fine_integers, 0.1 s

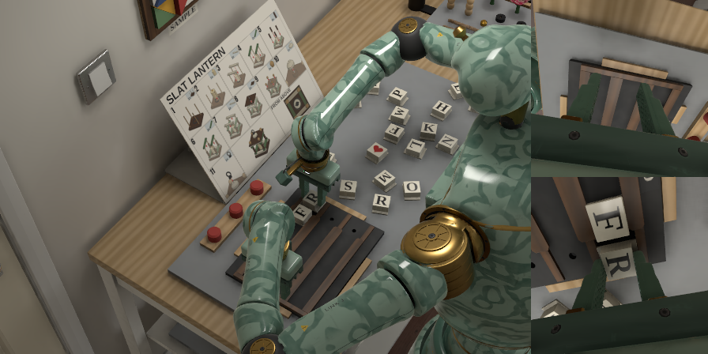R 456 14 55, 0 0 -100, 100 -1 0, 33. L 368 290 122, 0 -1 -100, 100 -1 0, 44. Base. Camera -166 949 1457, 41 -50 -76, -81 -58 -5
45640,1419,5532,22243,22122,-3,3294,36773,28989,12166,22263,22065,-22,4366,0,0,0

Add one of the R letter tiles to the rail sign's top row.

45711,1629,5083,22244,22126,11,2288,36777,28988,12163,22262,22066,-20,4366,1,0,0
